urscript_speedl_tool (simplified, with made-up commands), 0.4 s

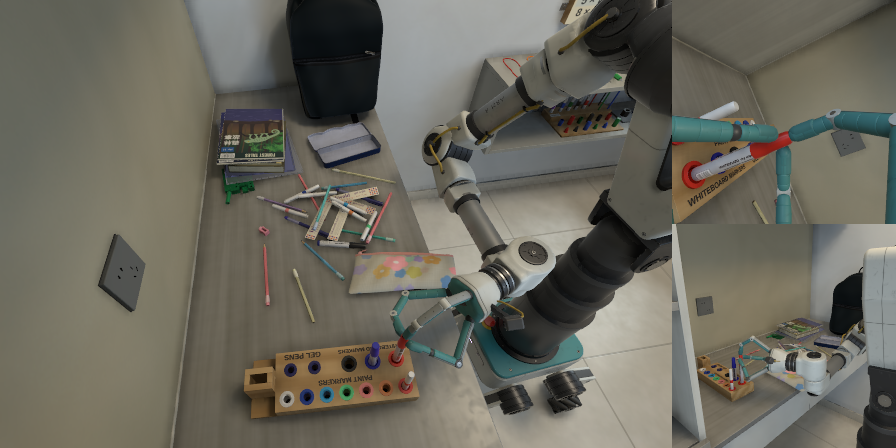R 73 550 181, -87 3 -49, -42 -57 71, 13, tips 0 -13 167, 11 6 167, -12 6 167. Base. Camera 697, -2 79 61, 100 3 0

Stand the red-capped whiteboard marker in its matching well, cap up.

speedl(in_tool([-0.019, -0.012, 0.000, 0.00, 0.00, 0.00]), a=5)
rq_move(241)
set_thumb([0.000, 0.000, 0.000])
set_index([0.000, 0.000, 0.000])
set_middle([0.000, 0.000, 0.000])
set_base([0.000, 0.000, 0.000])
